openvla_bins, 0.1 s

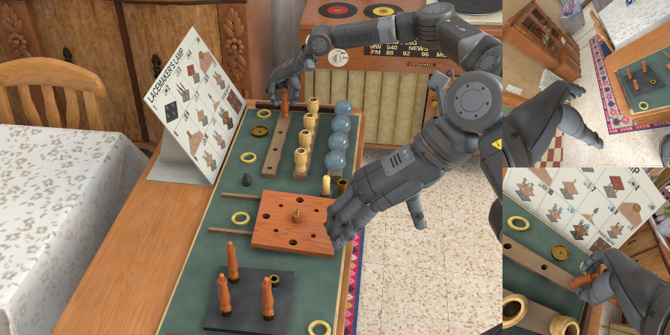R 99 -197 1730, 6 79 61, -97 -9 21, 33, tips 15 23 124, 24 71 125, 7 71 125, -10 40 66, -22 39 59. L 173 79 798, 6 79 61, 100 -7 0, 96, tips 15 12 123, 21 -106 124, 4 -106 125, -13 -107 122, -28 -104 102. Base. Camera 994, -6 -79 -61

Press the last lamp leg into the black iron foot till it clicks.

128 128 128 128 128 128 87 128 128 128 128 128 128 128 128 128 128 128 128 128 128 128 128 128 128 128 128 128 255 128 128 128 128 128 128 128 128 128 128 128 128 128 128 128 128 128 128
